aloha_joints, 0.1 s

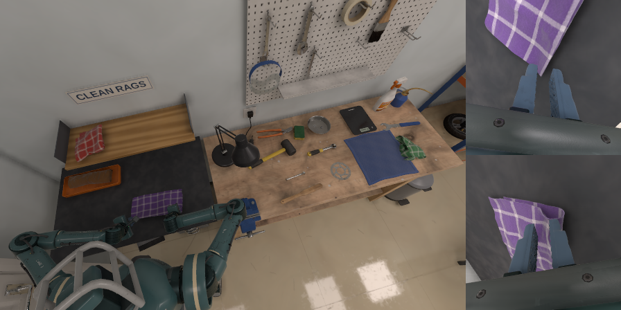R joints 67 33 -95 126 -148 87 -1, 400 -65 46, 53 7 -85, -84 -12 -53, 16. L joints 89 50 -118 137 38 -79 24, 376 186 53, 49 7 -87, -84 -23 -49, 16. Torso joints 474. Base. Camera 59 -371 1218, 47 -3 -88, -14 -99 -4
[1.559, 0.864, -2.066, 2.399, 0.656, -1.371, 0.421, 0.15, 1.177, 0.568, -1.664, 2.207, -2.581, 1.517, -0.015, 0.15, 0.474, 0.000, 0.000, 0.000]

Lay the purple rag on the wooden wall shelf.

[1.567, 0.825, -1.997, 2.343, 0.803, -1.381, 0.492, 0.50, 1.214, 0.585, -1.629, 2.184, -2.460, 1.494, -0.092, 0.45, 0.476, 0.000, 0.000, 0.000]
